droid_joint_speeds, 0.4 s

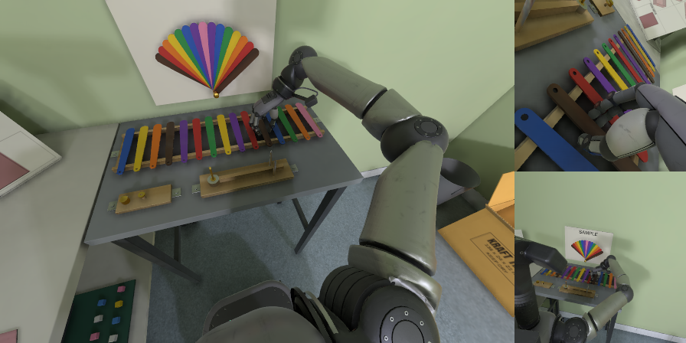R joints 113 52 72 72 -43 -80 -67, 534 -199 22, 0 0 -100, 10 100 0, 19, tips 13 23 105, 20 56 105, 5 55 105, -8 33 56. Torso joints 524. Base. Camera 121 -27 390, 58 -21 -79, -34 -94 0

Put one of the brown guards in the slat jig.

[0.00, 0.00, 0.00, 0.00, 0.00, 0.00, 0.00, 0.98, 0.000, 0.018, -0.006, -0.002, -0.007, -0.004, 0.001, -0.007, -0.004, 0.000, 0.003, -0.005, 0.000, 0.000, 0.000, 0.000]
